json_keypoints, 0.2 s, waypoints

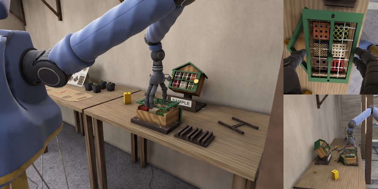R 383 -644 135, 1 0 -100, -85 52 -1, 131, tips 0 -79 177, 15 75 178, -15 74 178. Base. Camera -648 -688 480, 95 12 -28, 13 -99 -1
{"arm": {"points": [382.9, -644.0, 255.3, 447.6, -683.9, 135.8, 319.3, -605.0, 134.8], "thumb": [0.0, -78.6, 176.8], "index": [15.2, 74.7, 178.1], "middle": [-15.2, 74.4, 178.0]}, "base": [0.0, 0.0, 0.000]}

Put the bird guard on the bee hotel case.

{"arm": {"points": [384.3, -647.0, 249.8, 442.3, -681.9, 129.7, 326.8, -610.8, 129.9], "thumb": [0.0, -62.9, 179.0], "index": [15.2, 62.0, 179.5], "middle": [-15.2, 60.6, 179.9]}}
